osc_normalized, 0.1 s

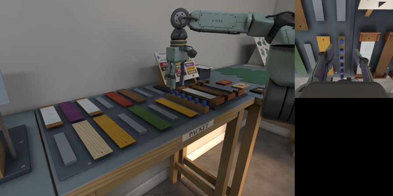R 625 -63 68, -1 0 -100, 1 -100 0, 53. Base. Camera 151 440 260, 75 -55 -36, -59 -80 -1

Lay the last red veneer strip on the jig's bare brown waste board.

[0.080, 0.119, 0.000, 0.000, 0.000, 0.000, 0.12, 0.000, 0.000, 0.000]
